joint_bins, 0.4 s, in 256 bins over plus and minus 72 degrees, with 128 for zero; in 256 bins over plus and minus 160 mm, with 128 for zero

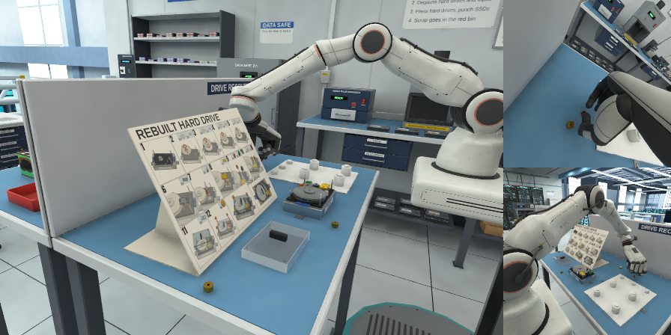R joints -15 56 65 -62 93 99, 726 39 17, 0 0 -100, -15 -99 0, 4, tips 24 48 154, 25 85 157, 9 61 106, -14 58 93, -31 55 85. Torso joints 590. Base. Camera 218 1053 369, 45 -84 -31, -88 -48 4

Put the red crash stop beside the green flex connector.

128 130 128 129 126 130 7 128 128 128 128 128 128 128 128 128 128 128 128 128 128 128 128 128 128 128
